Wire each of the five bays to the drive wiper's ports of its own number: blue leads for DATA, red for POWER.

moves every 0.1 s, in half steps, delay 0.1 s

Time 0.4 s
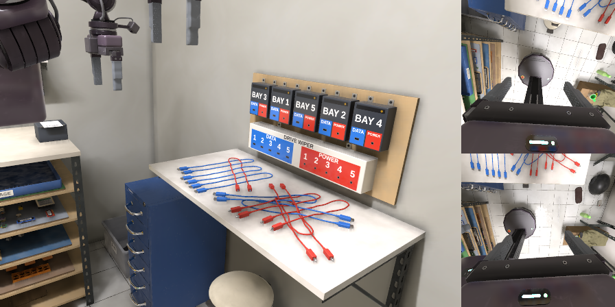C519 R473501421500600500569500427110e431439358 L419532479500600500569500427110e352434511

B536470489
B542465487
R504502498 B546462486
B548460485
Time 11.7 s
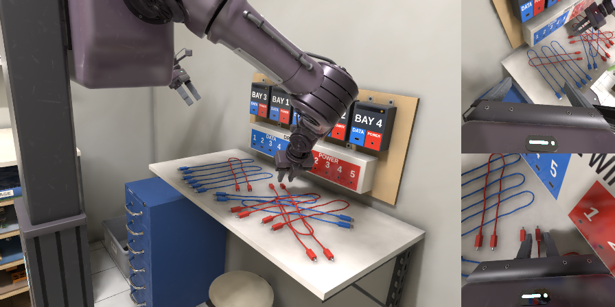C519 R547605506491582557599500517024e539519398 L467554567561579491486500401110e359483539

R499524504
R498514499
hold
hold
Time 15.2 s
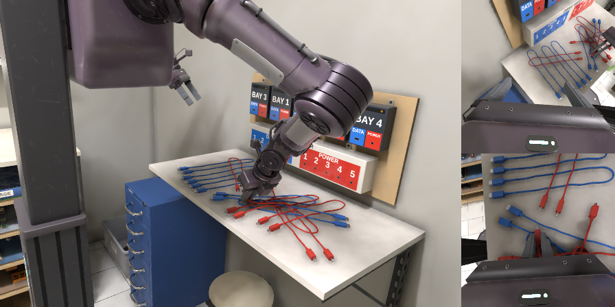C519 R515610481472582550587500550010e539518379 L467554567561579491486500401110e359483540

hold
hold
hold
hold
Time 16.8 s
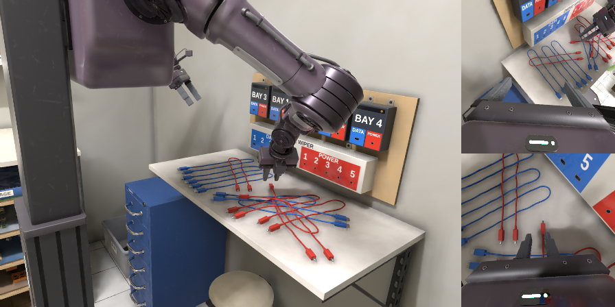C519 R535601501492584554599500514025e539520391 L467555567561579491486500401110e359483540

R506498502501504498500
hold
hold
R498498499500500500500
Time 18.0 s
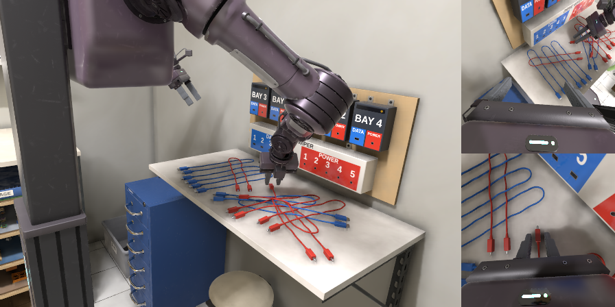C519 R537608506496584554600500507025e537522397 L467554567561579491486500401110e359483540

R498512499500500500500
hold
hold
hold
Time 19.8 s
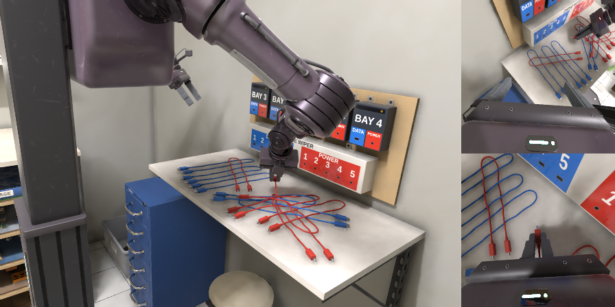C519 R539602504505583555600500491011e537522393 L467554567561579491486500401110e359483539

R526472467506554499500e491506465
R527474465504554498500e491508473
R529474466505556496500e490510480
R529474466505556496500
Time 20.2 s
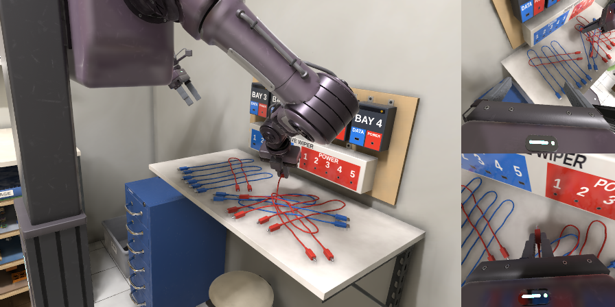C519 R545596497528581551588500452011e536523385 L467554567561579491486500401110e359482540

R529478469504550495500
R527482475502544497500
R521490483502532497500
R515496491501518498500
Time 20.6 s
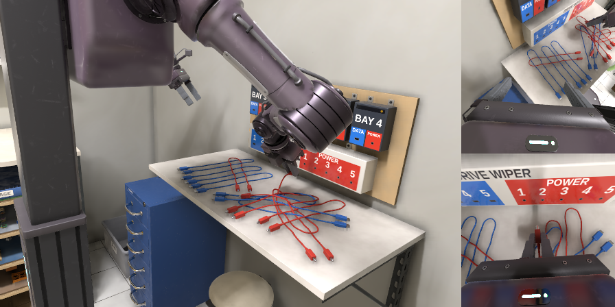C519 R551592492545579541567500426011e533526383 L467554567561579491486500401110e359482540

R508500496
R504500498500502500500
hold
R500498500
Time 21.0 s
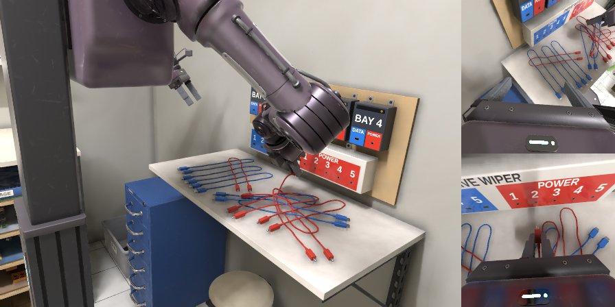C519 R553592491549579537560500420011e533526383 L467554567561579491486500401110e359482540

hold
hold
hold
hold
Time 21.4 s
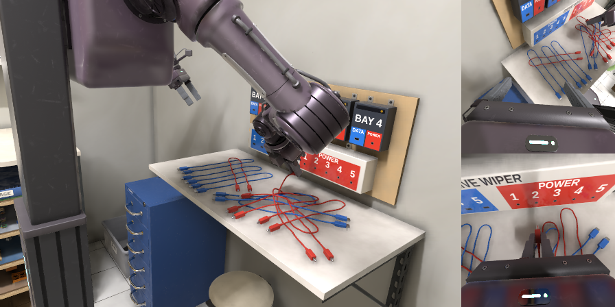C519 R553592491549579537560500420011e533527384 L467554567561579491486500401110e359482540

hold
R501500496
hold
hold
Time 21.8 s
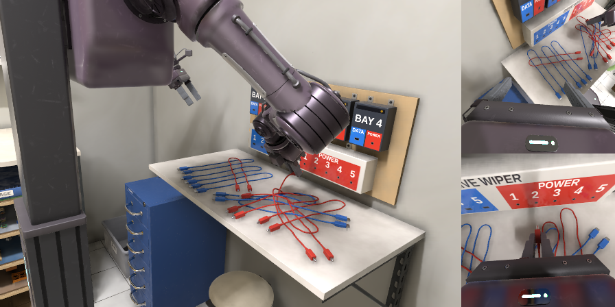C519 R553592491549579537560500420011e533527384 L467554567561579491486500401110e359482540

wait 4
R519498512501500498500
R537498524502500497500
R542500527
R539500528e507496533
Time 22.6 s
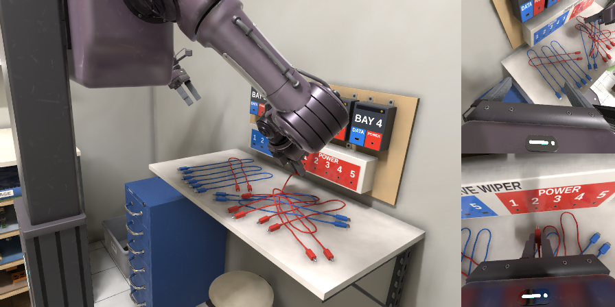C519 R557592494550578538560500420010e533526386 L467554567561579491486500401110e359482540

R531498522
R522496514
R514498508
R514496508
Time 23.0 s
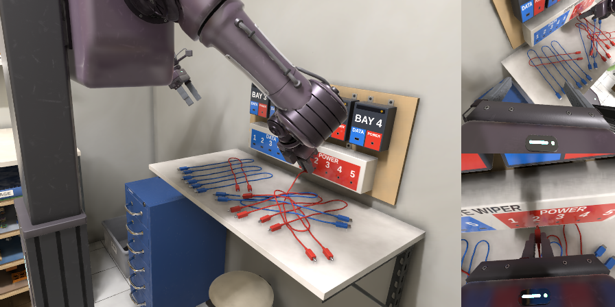C519 R565592499550578538560500420010e534526391 L467555567561579491486500401110e359483540

R515498509
R517500511
R520500513
R523500513
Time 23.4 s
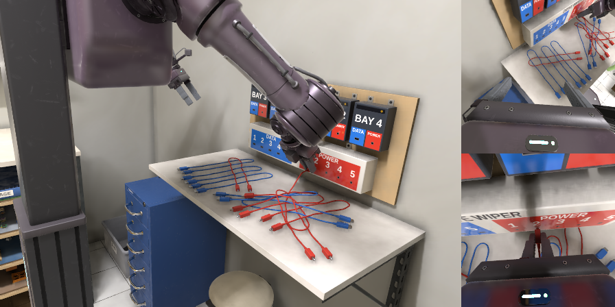C519 R566592500550578538561499420010e534526394 L467554567561579491486500401110e359482540

hold
hold
hold
R521502512
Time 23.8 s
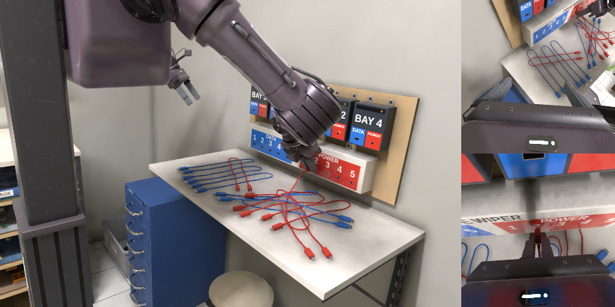C519 R567592501550578537561499421010e534526395 L467554567561579491486500401110e360482540

R522502514
R525502514
hold
hold
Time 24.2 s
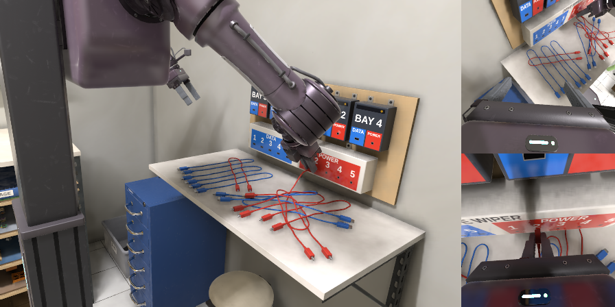C519 R567592501549579537561499421010e534526395 L466554566561578491486500401110e360482540

R514500505
R503500500
R500500497
R498498496
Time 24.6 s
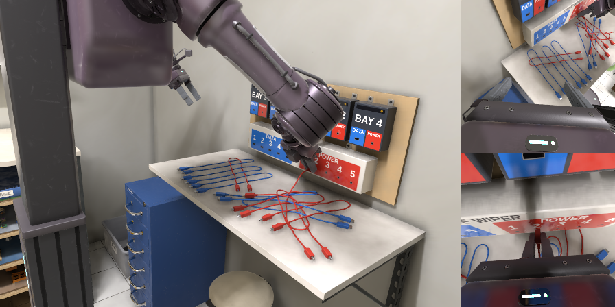C519 R567592501550578537561499420010e534526394 L467555567561579491486500401110e359482540

R498498496
hold
hold
hold
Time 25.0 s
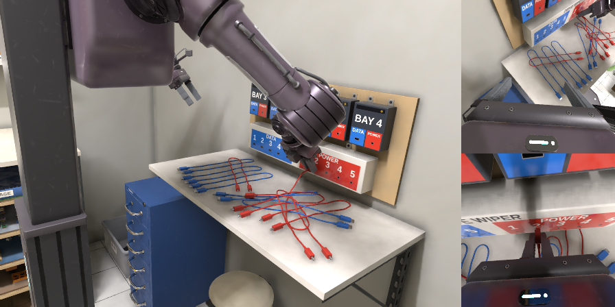C519 R567592501550578538561500420010e534526393 L467554567561579491486500401110e359483540

R498498496500500500512
hold
hold
hold
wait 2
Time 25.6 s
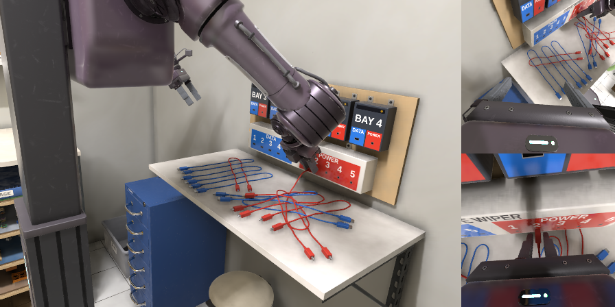C519 R567592501550578538561500420022e534526393 L467554567561579491486500401110e359483539

R500500497
hold
hold
hold
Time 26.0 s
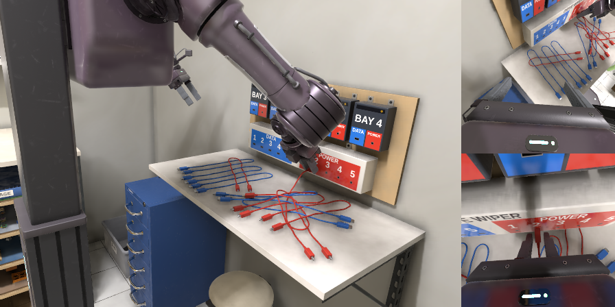C519 R566592500550578538561500420022e534526393 L467554567561579491486500401110e359483540

R493486489500502500507
R487478477502504501500
R490480457502516504500
R501490437502530507500e490508470
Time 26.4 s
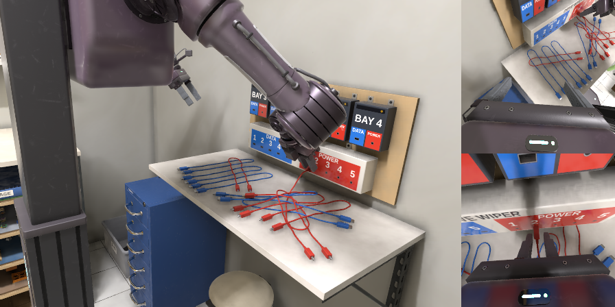C519 R565589497551578537558500419022e534526391 L467554567561579491486500401110e359483539

R516508424504542508500
R529524416505552509500
R533532412507556511500
R534534410508554509500
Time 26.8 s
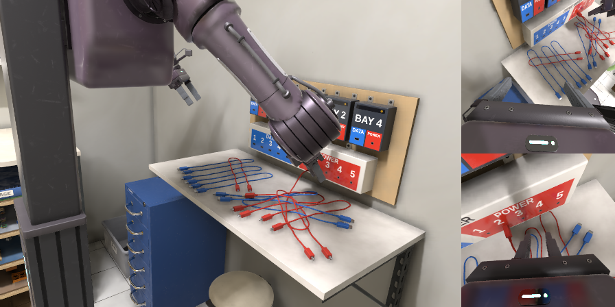C519 R569592481555581521527507404029e530529383 L467554567561579491486500401110e359483540

R533532412509554507500
R531528418511550506500
R523522437508538503500
R513514460503524502500e494504495
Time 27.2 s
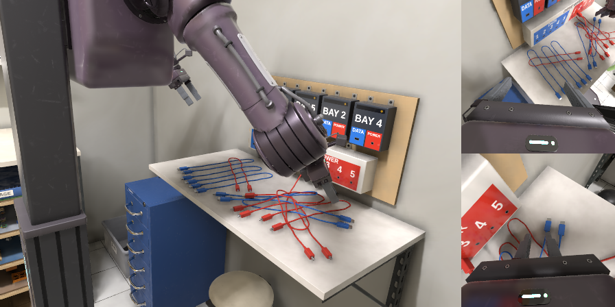C519 R576599462556583505488514402029e523533375 L467554567561579491486500401110e359483540

R506506479502512501500
R505500491
R500500497500502500500
hold
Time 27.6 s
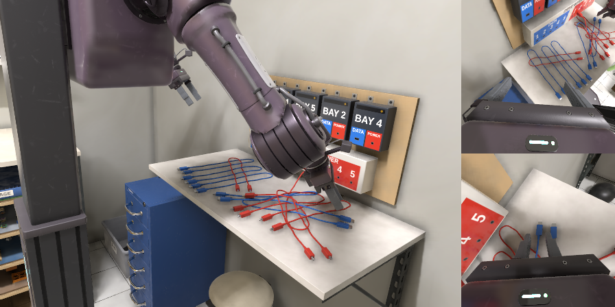C519 R577600459555583501480515403029e522534374 L467554567561579491486500401110e359483540

hold
R500498497
R501500498
R506504499494504501500
R508508499489508501500
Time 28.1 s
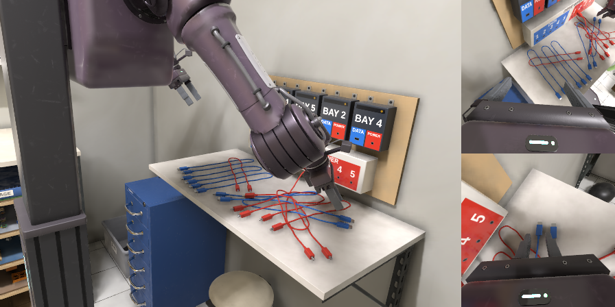C519 R577600459555583501479515403029e522534374 L467554567561579491486500401110e359483540

R514516498483512502500
R517526498480516502500
R515532497486512502500
R514534495
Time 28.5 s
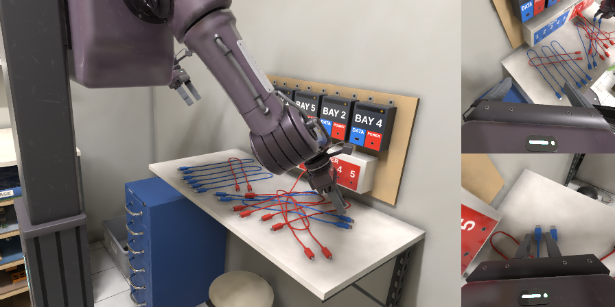C519 R581605459553583484469502405029e523536384 L467554567561579491486500401110e359483540

R508528493
R504518495500500500500
R502508497
hold
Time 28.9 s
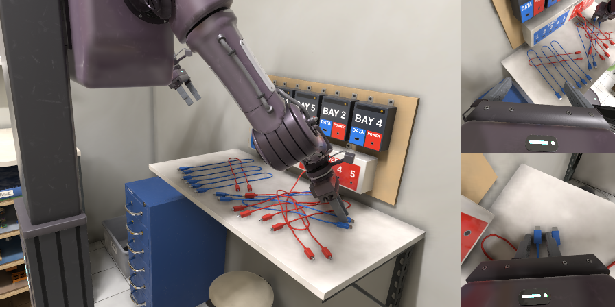C519 R583611458553583482468500405029e524536388 L467554567561579491486500401110e359483539

hold
hold
R498500499502500501470
hold
hold
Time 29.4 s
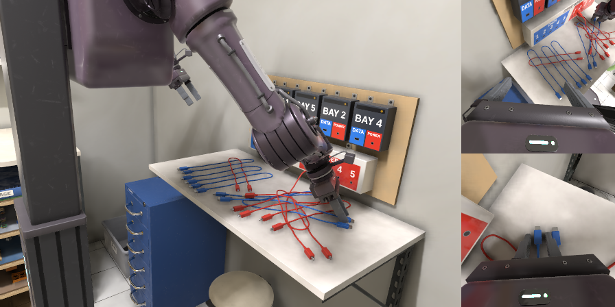C519 R583611458553583482468500405030e524536388 L467554567561579491486500401110e359483540

hold
R498500499500500500500
hold
hold
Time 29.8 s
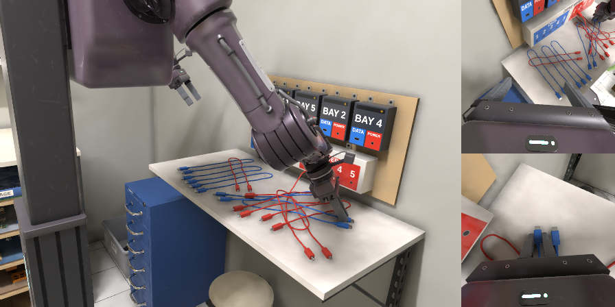C519 R583611458552583482468500405015e524536388 L467554567561579491486500401110e359483540

hold
hold
hold
R498486499
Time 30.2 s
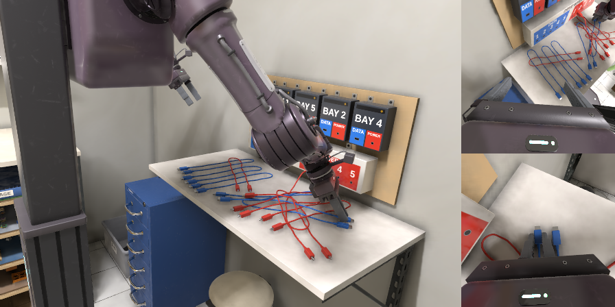C519 R583611459552583482468500405014e524536389 L467554567561579491486500401110e359483540

R496468502500498500500
R485450513500490500500
R470438530500484497500
R454436546500476497500
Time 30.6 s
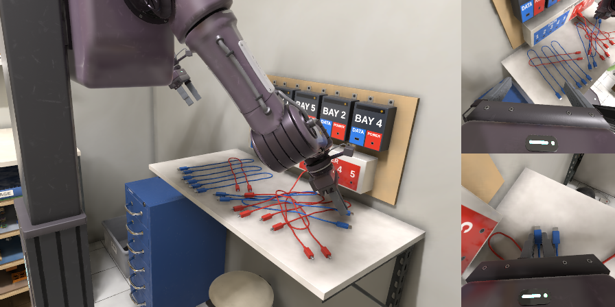C519 R581605460553583485471500404014e523536387 L467554567561579491486500401110e359483540

R443440560500470497500
R439450566498466496500
R435456571498462496500
R434464573500462497500
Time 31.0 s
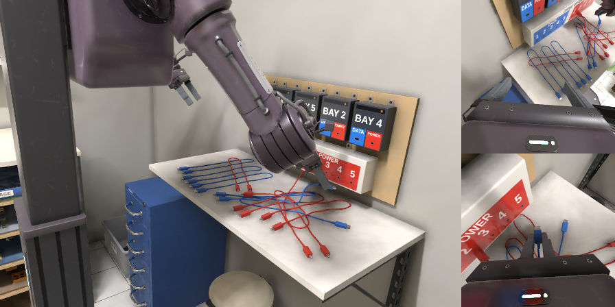C519 R569592473557582496493500400014e523537388 L467554567561579491486500401110e359483540

R432472574502462497500
R428482576502460497500e519484540
R427490578501460496500
R427500578501460496500
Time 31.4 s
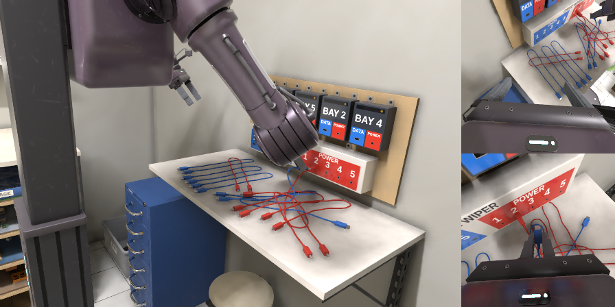C519 R554586490559580514523500403014e525535394 L467554567561579491486500401110e359483540

R427510578502460497500
R436518572503462500500
R447524565503468500500
R466522544501478498500
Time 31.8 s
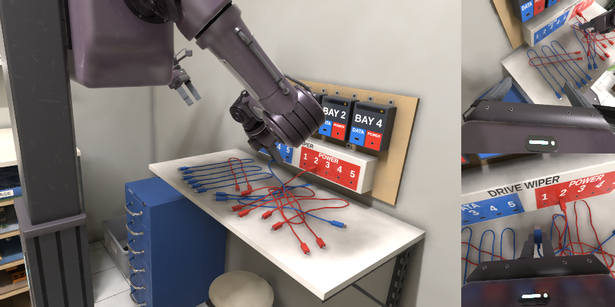C519 R539588508554578531551499414014e529530405 L467554567561579491486500401110e359483540

R483514525501486498500
R494506511
hold
hold
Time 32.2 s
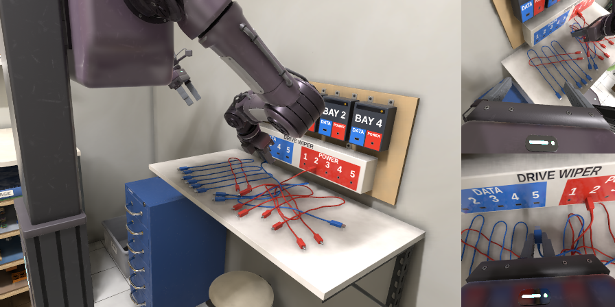C519 R534591515551577538560499420014e530528411 L467554567561579491486500401110e359483540

R500498497
hold
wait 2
R517498508
R535496520498500499500
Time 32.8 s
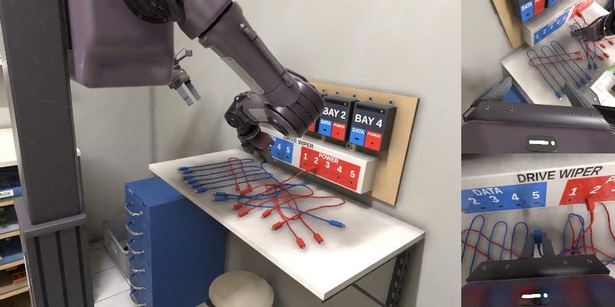C519 R535591515551577538560499420014e530528411 L467554567561579491486500401110e359483540

R542496525e501488528
R539498525
R530498520
R522496514
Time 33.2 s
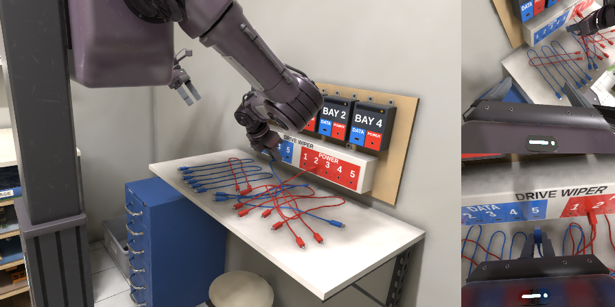C519 R543591521551578537560498420014e530526415 L467554567561579491486500401110e359482540

R517496511
R514498508
R512498507
R514500508
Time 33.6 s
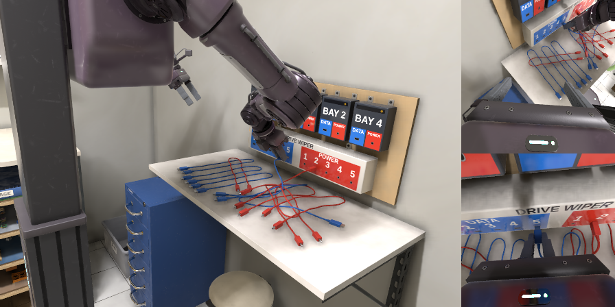C519 R547591524551578537560498420014e530525418 L467554567561579491486500401110e359483539

R517500511
R520500513
R521502512
R520502510503500500500
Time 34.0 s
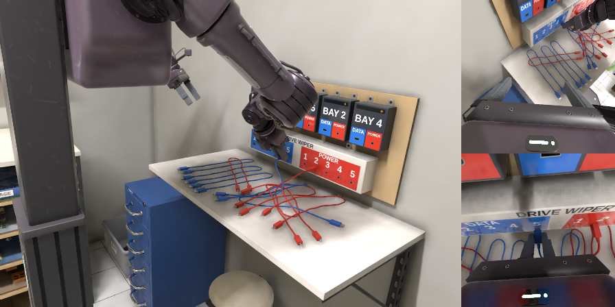C519 R548591525551578536561498420014e529525420 L467554566561579491486500401110e359482540

hold
hold
hold
R508500503
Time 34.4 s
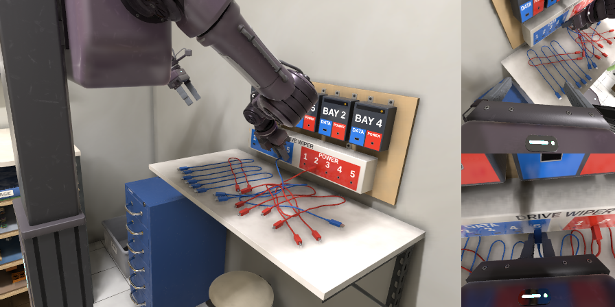C519 R548591525550578537561498421014e529524420 L467554567561579491486500401110e360482540

R501500498
R498498496
R496498495
hold
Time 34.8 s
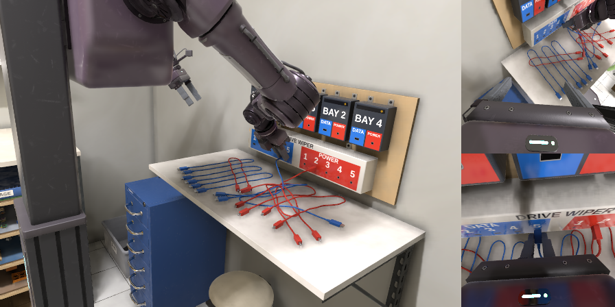C519 R548591525551578537561498421014e530525419 L468555567561579491486500401110e359482540

hold
hold
R496498495500500500512
hold
hold
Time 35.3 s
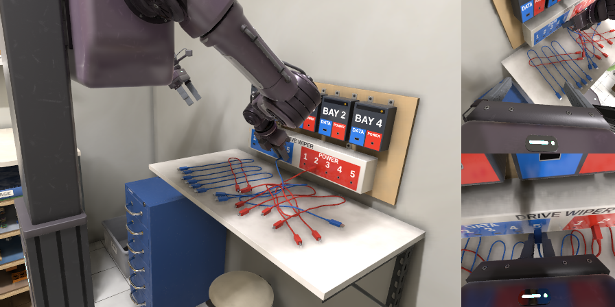C519 R548591525551578537561499420014e530525419 L467554567561579491486500401110e359483539

R496498495
hold
hold
hold
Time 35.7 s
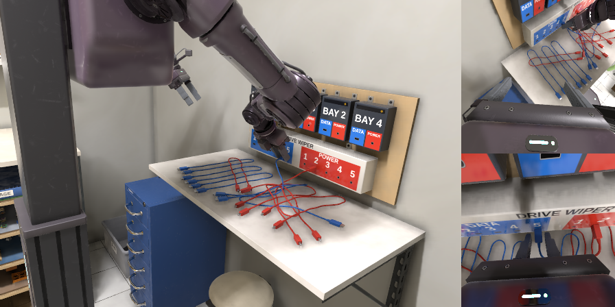C519 R548591525551578537561499421026e530525418 L467554567561579491486500401110e359483539

hold
hold
hold
hold
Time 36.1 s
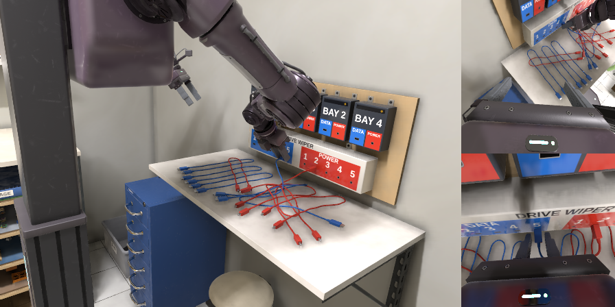C519 R548591525551578537561498420026e530525418 L467554567561579491486500401110e359483539

R493486489 L508506486500506500460
R489474479500498500500 L519514472502514501460
R492466461500494500500e517498462 L534526456502526501460
R498460440500490500500e524496443 L545538439500536500500
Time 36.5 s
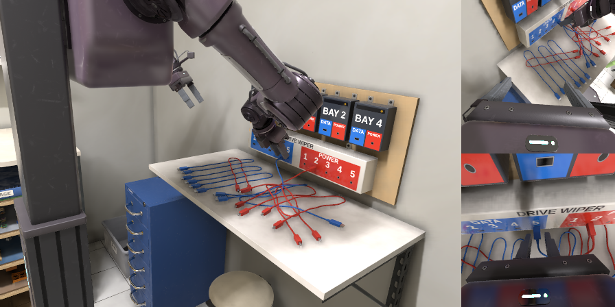C519 R546588522550578538562498421026e531525416 L470557564560579487479500402106e361481541

R514462423500486500500e530490419 L553544432500540500460
R527468410500482500500e529482404 L555544429502542501460e586490549
R531470405499480502500e528470398 L556544427502542501460e594500545
R532470403499480502500 L553548425500542500460e602502541
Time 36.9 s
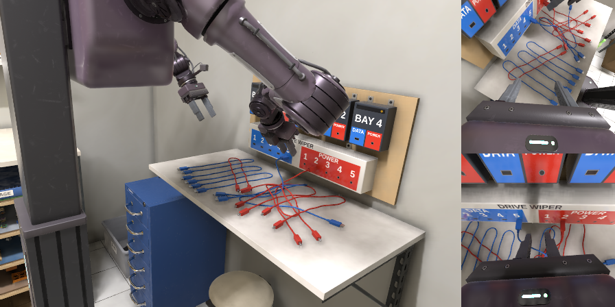C519 R549581507547578543569498428026e537523398 L481566551554579472453500412070e377477552

R534472405500480500500 L554544430501542498460
R532472406502480501500 L553544432502542501500
R532472406500478503500 L552544429502542501500
R534472405499478502500 L554544430500542500500
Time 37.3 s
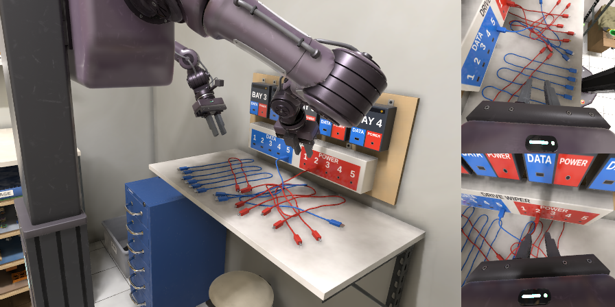C519 R557574484537578550581499441026e540513374 L494578534539580454424500435025e400479559

R534472405500480500500 L554544430500540500500
R531472405500480500500 L553544432503540500500e623522482
R531472405500480500500 L551544434503540500500e627520470
R532470406500480500500 L551546434503540500500
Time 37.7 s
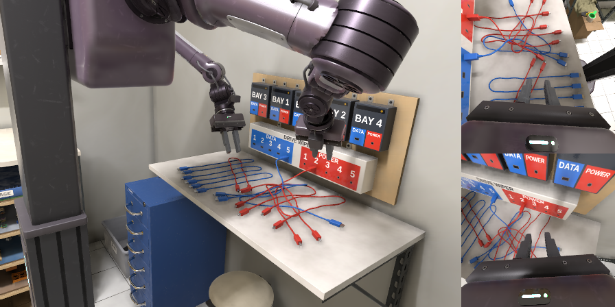C519 R564568463529578555589499455026e536498353 L506588518523580445408500462025e426483557

R532470406500478500500 L548544438501538498500
R529472406499478502500 L540542445500532500500
R531470408499480502500 L525532464500522500500
R530470409500480500500 L512522481501512498500
